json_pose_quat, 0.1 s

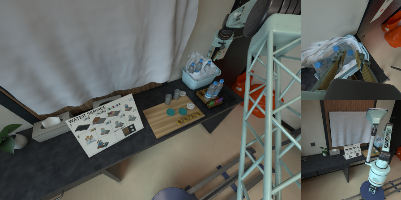R 1178 202 263, 38 6 -92, 17 -99 0, 43. Base. Camera 49 245 820, 58 30 -76, 46 -89 0
{"arm": {"position": [1.178, 0.202, 0.263], "rotation": [0.015, -0.977, -0.085, -0.197], "gripper": 0.043}, "base": [0.000, 0.000, 0.000]}

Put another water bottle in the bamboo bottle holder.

{"arm": {"position": [1.180, 0.203, 0.245], "rotation": [0.014, -0.977, -0.086, -0.196]}}
